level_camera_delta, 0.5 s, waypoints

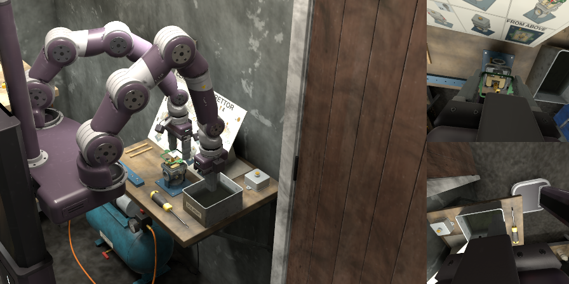R -3 1075 1384, 0 100 0, -78 1 -63, 0. L -113 1120 1640, 0 100 0, 62 0 -78, 68. Base. Camera 1255, 0 55 83, 100 0 0

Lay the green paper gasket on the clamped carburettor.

R500500500500500500500 L501513500500500500499 B500500500
